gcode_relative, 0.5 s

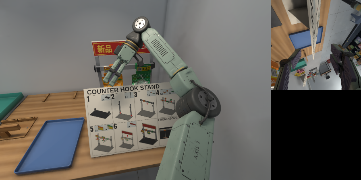R 687 186 1098, -48 48 -73, -88 -28 40, 70. Base. Head 9 33. Camera 244 13 1349, 83 12 -55, 15 -99 0

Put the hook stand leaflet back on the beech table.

G91 G1 X-68.9 Y83.4 Z30.6 A-2.0 B-11.6 C-6.8 S70.1
